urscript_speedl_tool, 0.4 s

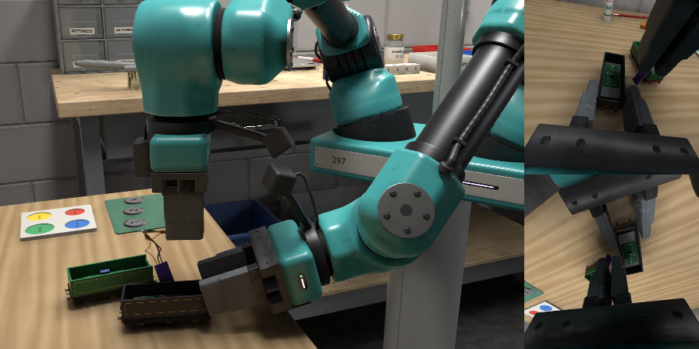R -82 233 558, -1 100 -5, 5 -5 -100, 5. L -51 289 532, -96 26 -14, -14 0 99, 34. Camera 329, 0 30 95, 100 0 0

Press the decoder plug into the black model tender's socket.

speedl(in_tool([-0.009, 0.001, 0.030, 0.10, 0.02, -0.18]), a=5) # right
rq_move(255) # right
speedl(in_tool([-0.009, 0.014, -0.010, 0.00, 0.00, 0.00]), a=5) # left
rq_move(179) # left
